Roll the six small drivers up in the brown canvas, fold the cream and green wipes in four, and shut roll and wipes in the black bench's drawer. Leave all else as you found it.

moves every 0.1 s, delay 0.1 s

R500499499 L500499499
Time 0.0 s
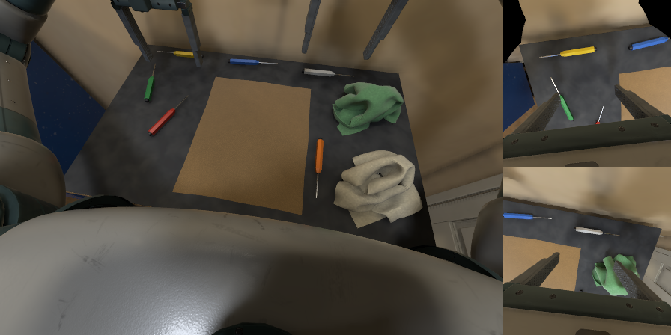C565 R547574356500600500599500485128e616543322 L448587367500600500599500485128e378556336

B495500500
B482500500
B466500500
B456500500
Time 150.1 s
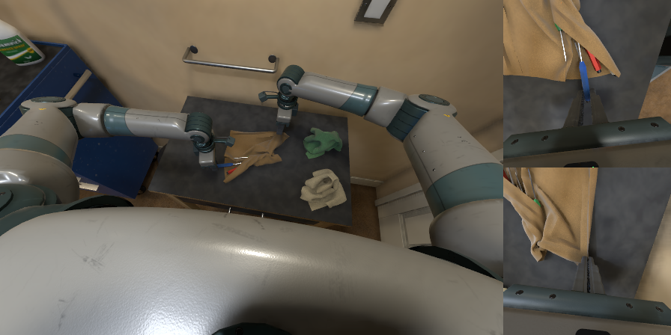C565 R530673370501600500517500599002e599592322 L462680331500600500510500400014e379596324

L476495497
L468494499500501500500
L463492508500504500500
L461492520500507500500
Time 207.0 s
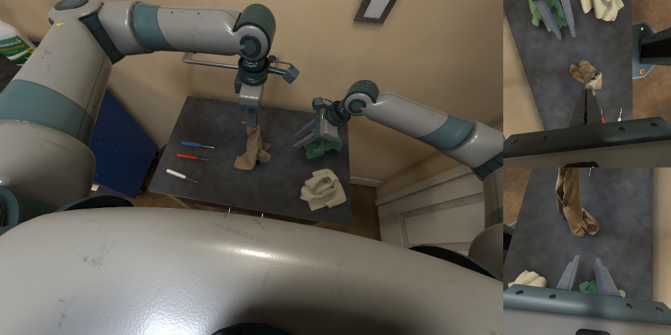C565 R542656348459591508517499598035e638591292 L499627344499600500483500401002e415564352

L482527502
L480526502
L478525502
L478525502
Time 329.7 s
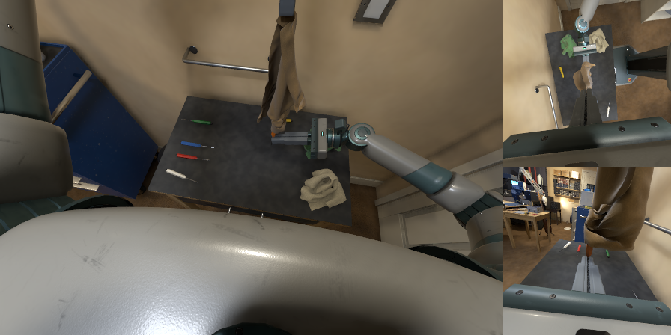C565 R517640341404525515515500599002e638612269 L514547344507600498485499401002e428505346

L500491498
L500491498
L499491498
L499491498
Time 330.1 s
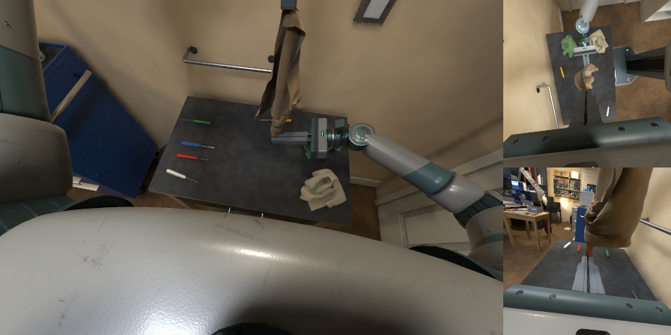C565 R517640341404525515515500599002e638612269 L515545344508600498485499401002e429504345

L499490498
L499490498e500494497
L499490498e499492495
R499501499 L499490499e499491495
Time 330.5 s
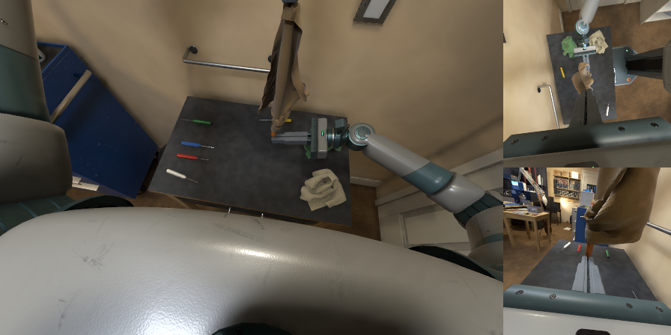C565 R517640341404525515515500599002e638612269 L515543343508600498485499401002e429503345

L499490499e499491495
L499490499e500491495
L500490498e500491495
L500489498e500491495
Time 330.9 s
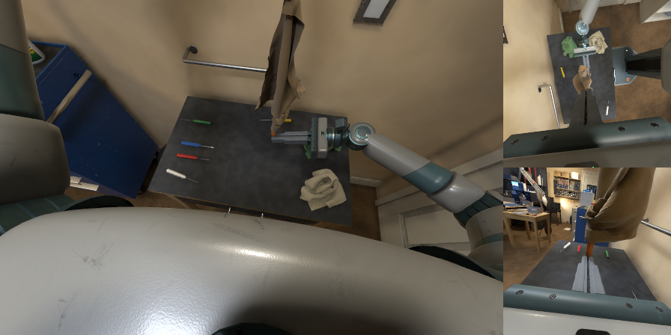C565 R517640341404525515515500599002e638612269 L515541343507600498485499401002e429499343

L500489498501500499500
R499499499500500500500 L498500499500500500500
L498502499
L498502500500500500500
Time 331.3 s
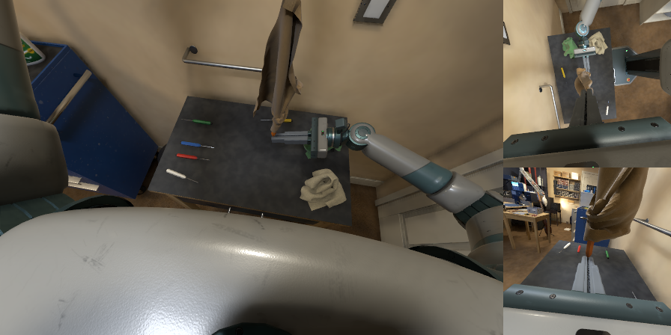C565 R517639341404524515515500599002e638613269 L515539343508600498485499401002e429497342

hold
hold
L498498498
hold
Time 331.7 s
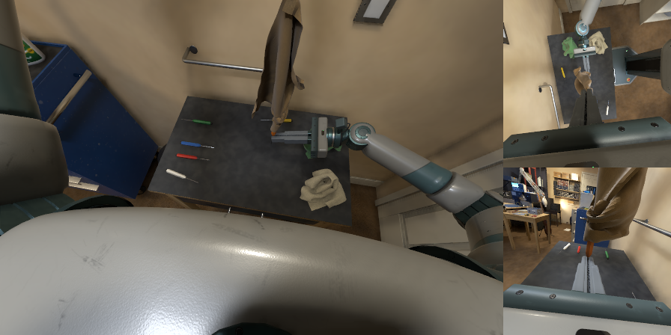C565 R517639341404524515515500599002e638613269 L515540343508600498485499401002e429498342

hold
hold
hold
hold
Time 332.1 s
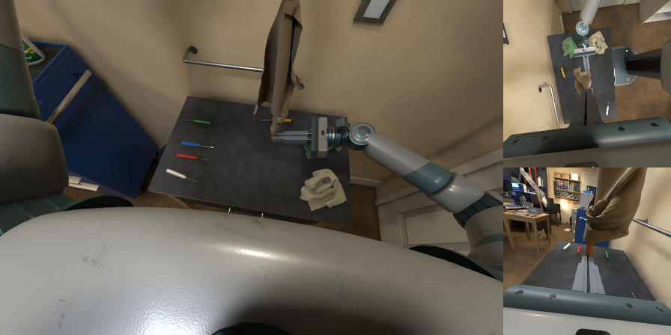C565 R517639341404524515515500599002e638613269 L515540343508600498485499401002e429498342

hold
hold
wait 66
L499497499500500500490
hold
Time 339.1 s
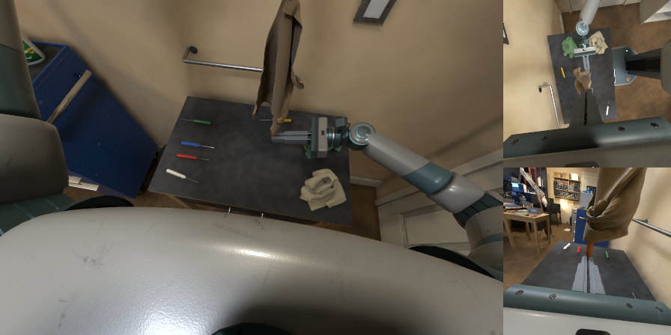C565 R517639341404524515515500599002e638613269 L515540343508600498485499401002e429498342

hold
hold
hold
L498497499
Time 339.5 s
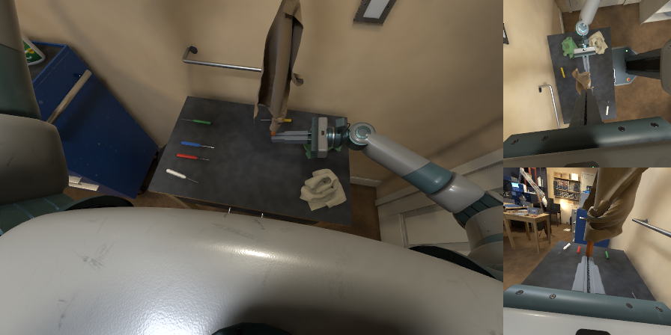C565 R517639341404524515515500599002e638613269 L515540343508600498485499401002e429498342

L498495499
L498493499
L499491498
L499490498
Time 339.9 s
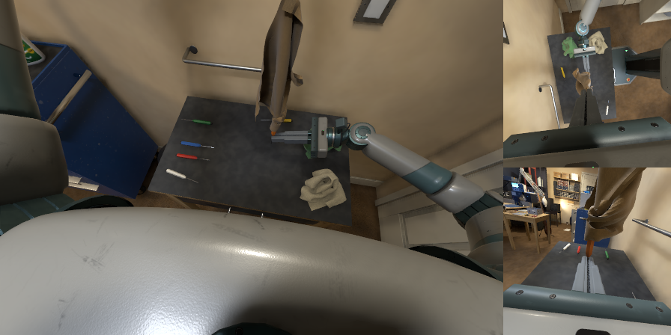C565 R517639341404524515515500599002e638613269 L515539343508600498485499401002e429498342

L499490498
L499489498
L499489498
L499488499
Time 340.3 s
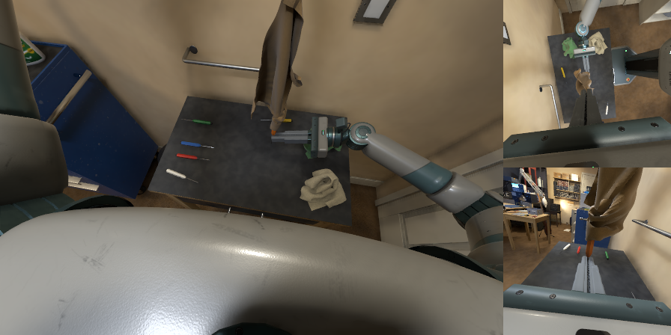C565 R517639342404524515515500599002e638613269 L515537343508600498485499401002e429497341

L499488499
L499488499
L499488498
L499487498
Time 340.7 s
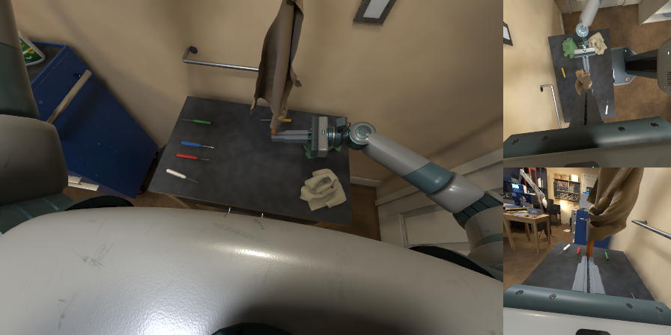C565 R517638342404523515515500599002e638613269 L515534343508600498485499401002e430495341

L498487498e501493496
L498487499e500490493
L498488499e499488492
L499487499e500488492
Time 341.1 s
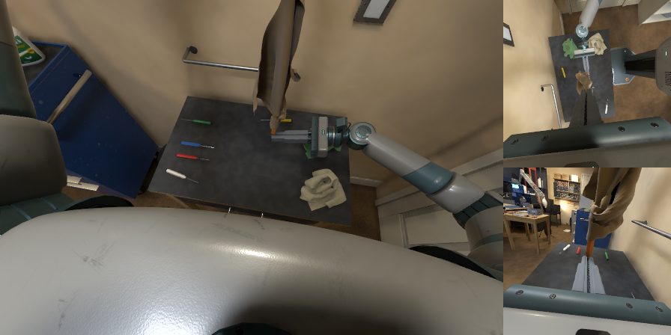C565 R517638342404523515515500599002e638613269 L516532343508600498485499401002e430493339

L499486499e500489493
L499486499
L499487499
L499490498
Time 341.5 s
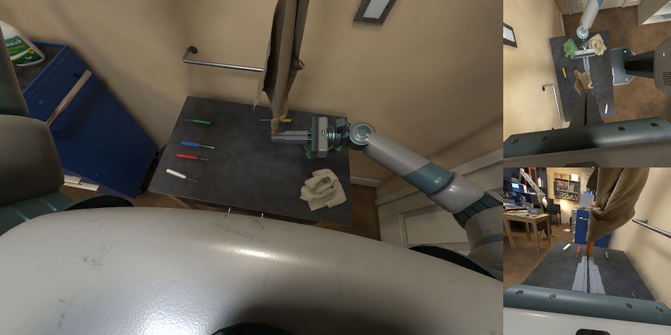C565 R517639341404524515515500599002e638613269 L516529343508600498485499401002e430490337

L499491498
L498490498
L498490498
L499490498
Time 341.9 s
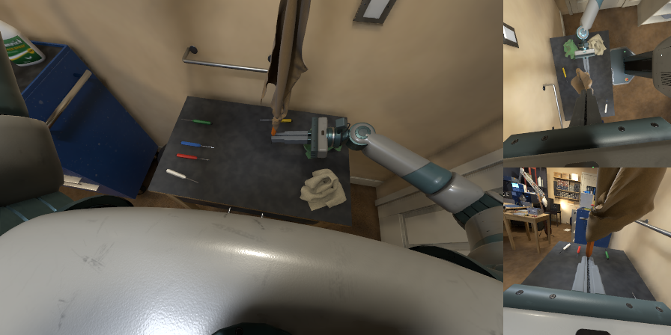C565 R517639341404524515515500599002e638613269 L516527343508600498485499401002e431489336

L499490499
L499491499
L499493499
L499494499
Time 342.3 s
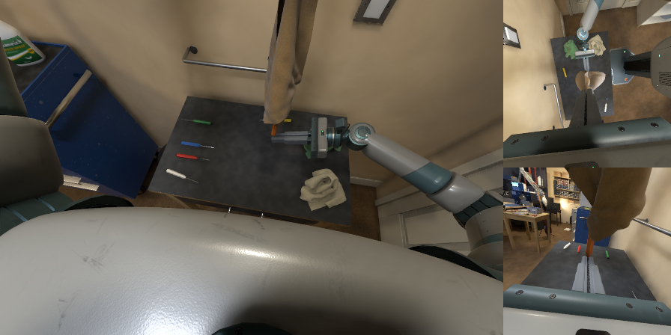C565 R517640341404525515515500599002e638613269 L516523343508600498485499401002e432487335

L499495498
hold
hold
hold
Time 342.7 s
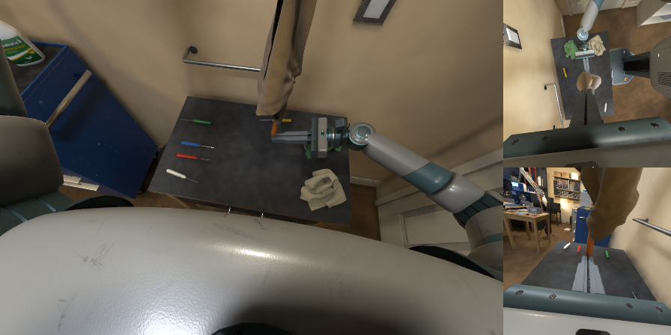C565 R517640341404524515515500599002e638613269 L516522342508600498485499401002e432487335

hold
hold
hold
hold
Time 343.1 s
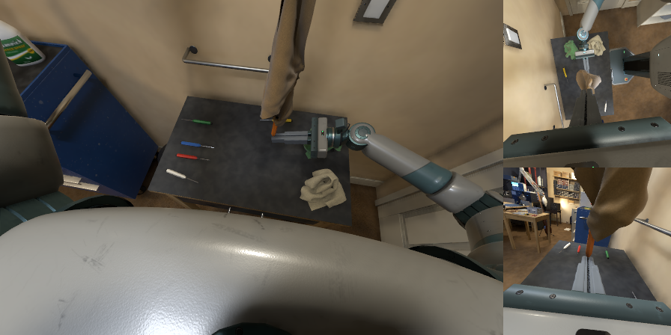C565 R517640341404524515515500599002e638613269 L516522342508600498485499401002e432487335

hold
hold
hold
hold
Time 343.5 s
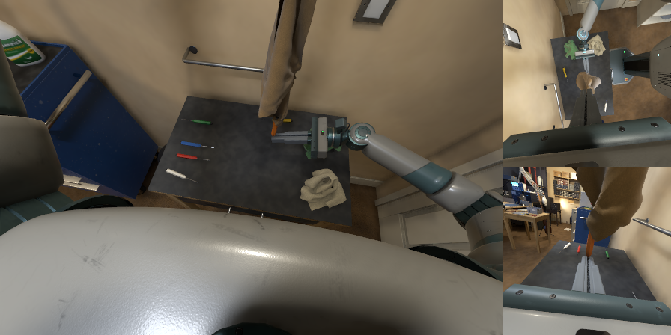C565 R517640341404524515515500599002e638613269 L516522342508600498485499401002e432487335

hold
hold
hold
hold
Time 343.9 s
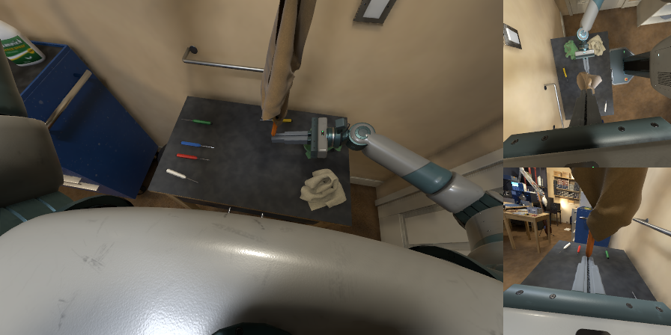C565 R517640341404524515515500599002e638613269 L516522342508600498485499401002e432487335

hold
hold
hold
hold
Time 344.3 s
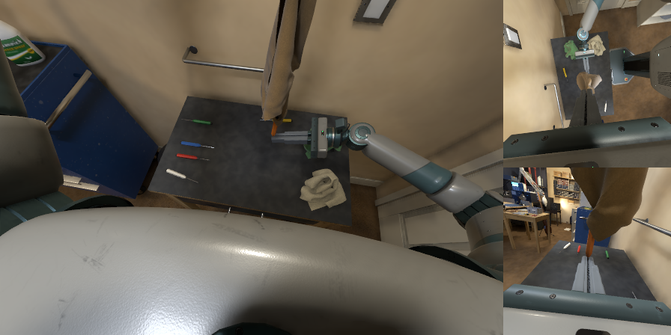C565 R517640341404524515515500599002e638613269 L516522342508600498485499401002e432487335

hold
hold
hold
hold
hold
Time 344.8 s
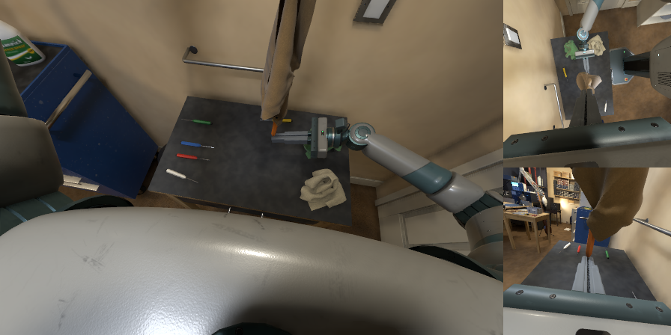C565 R517640341404524515515500599002e638613269 L516522342508600498485499401002e432487335

hold
hold
hold
hold
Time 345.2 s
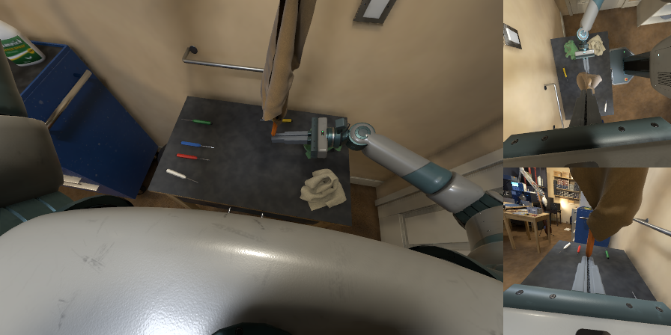C565 R517640341404524515515500599002e638613269 L516522342508600498485499401002e432487335

hold
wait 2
R499500499 L498499499
R501502499500500499500 L498497499
R502505499500500498500 L498496499
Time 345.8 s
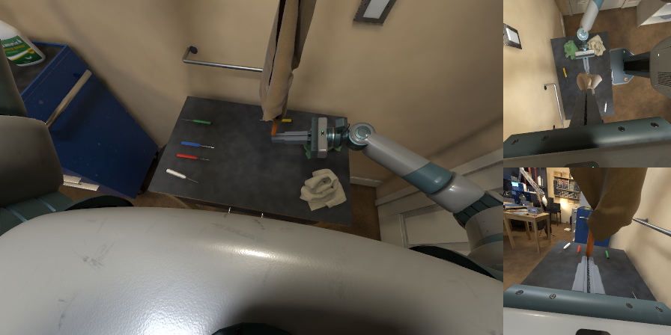C565 R517640341404525515515500599002e638613269 L516522342508600498485499401002e432487335

R503506499500500497500 L499495499
R502507498500500496500 L499495499e500497497
R503506498 L498495499e500495496
R503506498499500497500 L498494499e499495496
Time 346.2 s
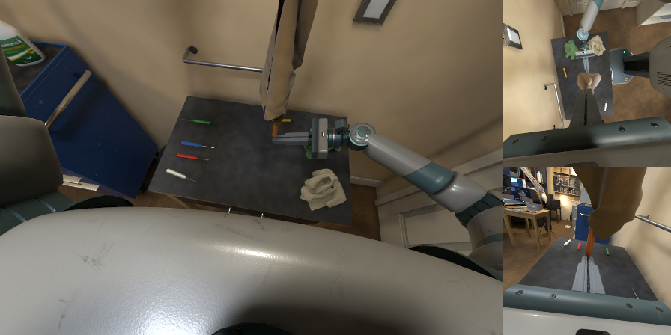C565 R518642341405528515515499599002e639612269 L516521343508600498485499401002e433486335

R503507499499500497500 L498494498e500496496
R503507499499500496500 L499494498e500496496
R503507499 L499495499e500496496
R503506499500500496500 L499494499e500496497
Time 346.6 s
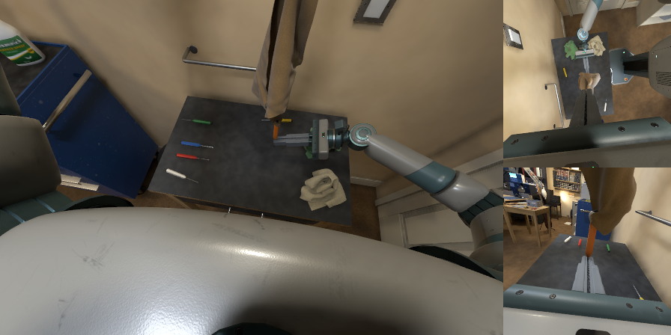C565 R519644341406531514515500599002e640610269 L516519343508600498485499401002e432483333

R503507499 L498494499e500496497
R503507499500500496500 L498494498e500496497
R502508498499500496500 L498494498
R503507498499500496500 L498494499
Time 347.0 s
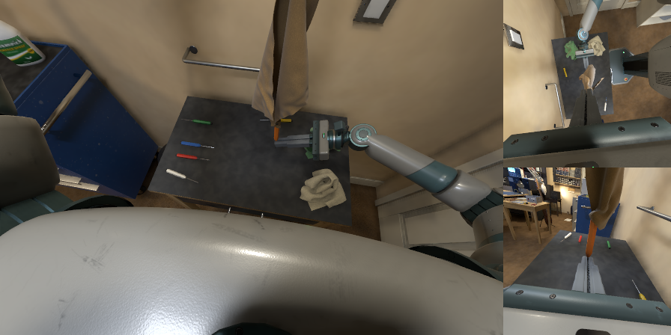C565 R521647341407534514515499599002e640610270 L516518342508600498485499401002e432482332

R503508498 L498494499
R503508498499500497500 L499493499
R503508498499500496500 L499493499
R503509498499500496500 L499493498
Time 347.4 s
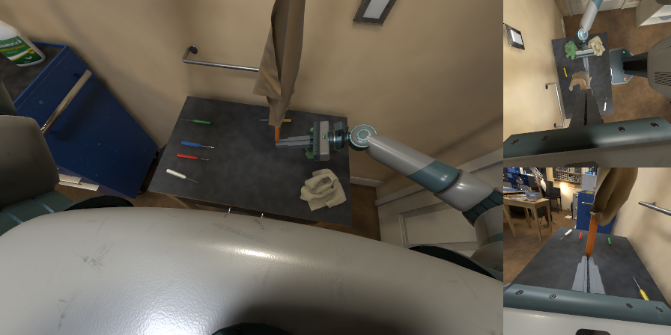C565 R522649341408537514515500599002e641609270 L516517343508600498485499401002e433481331

R503509498500500496500 L498493498
R503510498500500495500 L498492498
R503510498499500495500 L498491499
R498497499500500500500 L498500499
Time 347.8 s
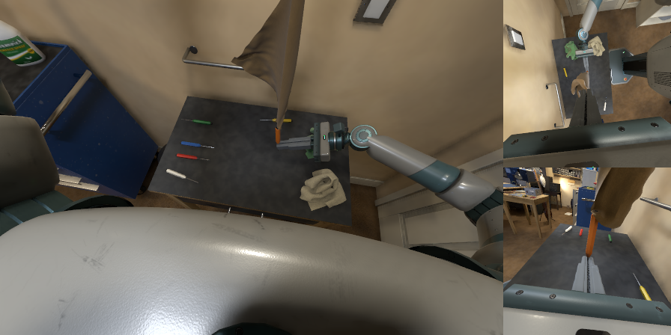C565 R523651341409540514515499599002e641608270 L516516342508600498485499401002e433481331

hold
hold
hold
hold
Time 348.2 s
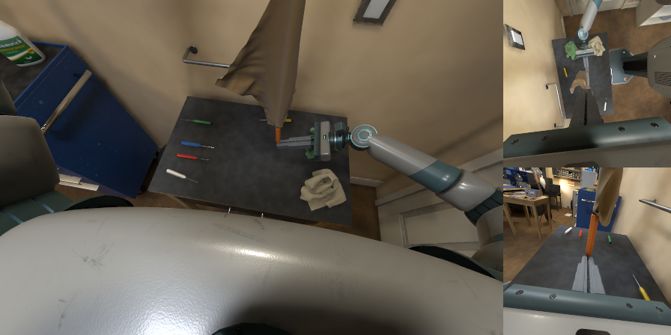C565 R523649341409538514515500599002e641608270 L516517343508600498485499401002e433481331

hold
hold
hold
hold
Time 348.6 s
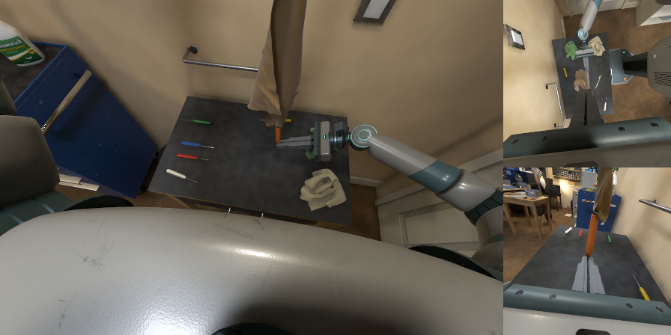C565 R523649341409538514515500599002e641608270 L516517342508600498485499401002e433481331

hold
hold
hold
hold
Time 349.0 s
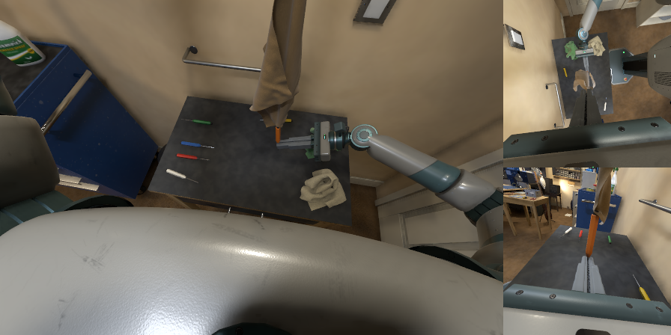C565 R523649341409538514515500599002e641608270 L516517343508600498485499401002e433481331

hold
hold
hold
hold
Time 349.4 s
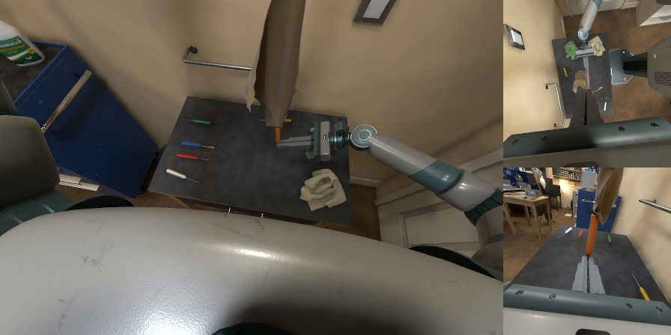C565 R523649341409538514515500599002e641608270 L516517343508600498485499401002e433481331

hold
hold
hold
hold
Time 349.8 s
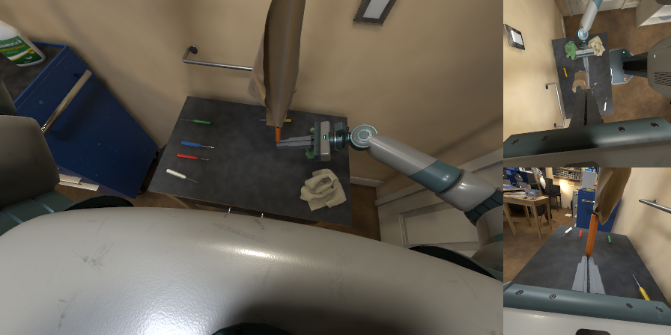C565 R523649341409538514515500599002e641608270 L516517343508600498485499401002e433481331

hold
hold
hold
hold
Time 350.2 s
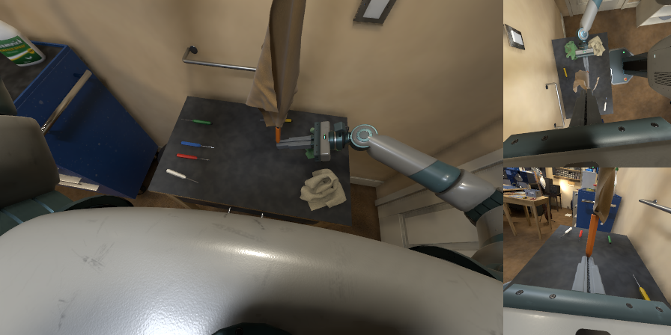C565 R523649341409538514515500599002e641608270 L516517343508600498485499401002e433481331

hold
hold
hold
hold
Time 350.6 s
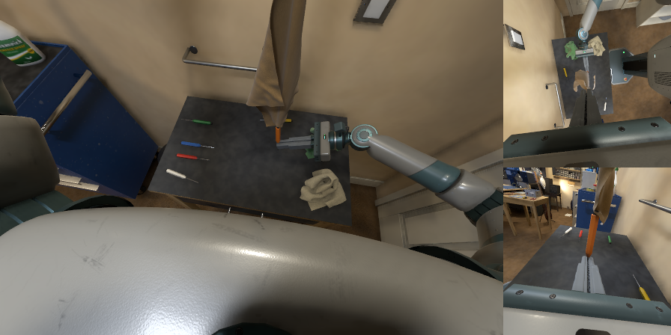C565 R523649341409538514515500599002e641608270 L516517343508600498485499401002e433481331

hold
hold
hold
hold
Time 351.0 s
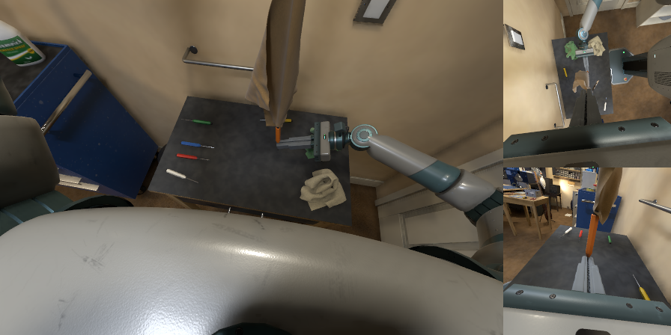C565 R523649341409538514515500599002e641608270 L516517343508600498485499401002e433481331

hold
hold
hold
hold
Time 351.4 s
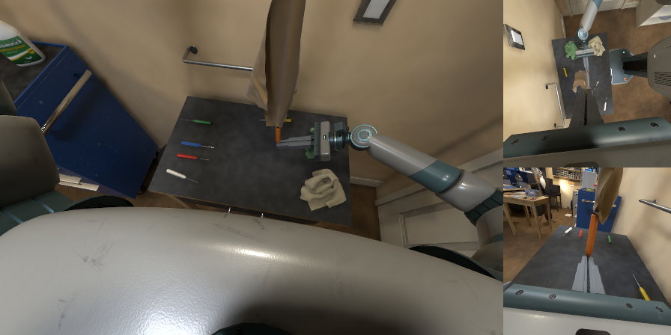C565 R523649341409538514515500599002e641608270 L516517343508600498485499401002e433481331

hold
hold
hold
hold
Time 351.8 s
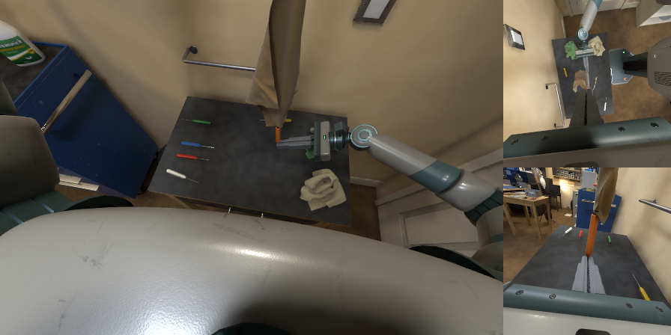C565 R523649341409538514515500599002e641608270 L516517343508600498485499401002e433481331

hold
hold
hold
hold
